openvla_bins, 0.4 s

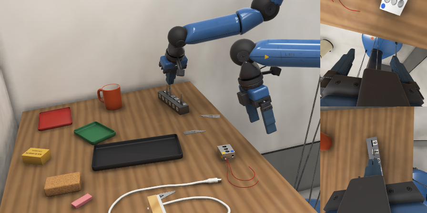R 39 -105 1534, -11 63 77, 91 -25 33, 1. L 301 48 1146, 32 89 34, -23 -27 93, 94. Base. Camera 628, -11 -91 -40

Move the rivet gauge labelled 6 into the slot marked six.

128 135 131 128 128 128 0 128 128 128 128 128 128 255 128 128 128
